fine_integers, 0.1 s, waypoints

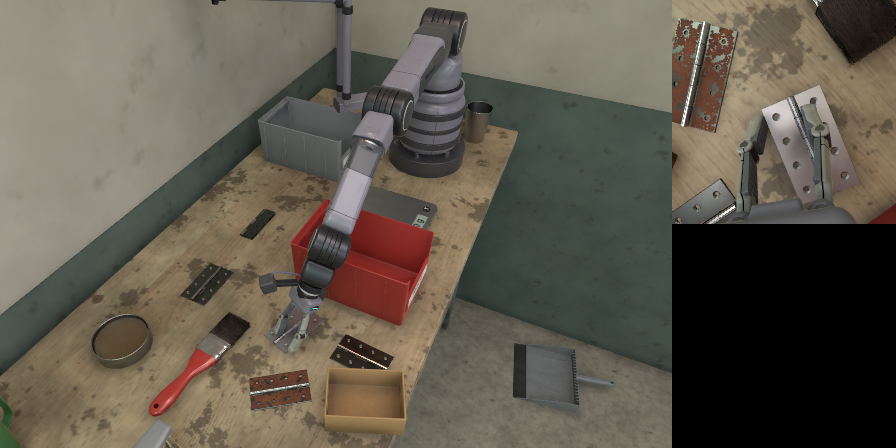R 467 -509 19, 10 -44 -89, -94 -33 6, 33. Camera 1002 -596 763, -71 24 -66, 32 95 0
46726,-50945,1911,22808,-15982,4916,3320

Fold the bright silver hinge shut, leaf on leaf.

46673,-51165,1812,22192,-16658,4680,4332
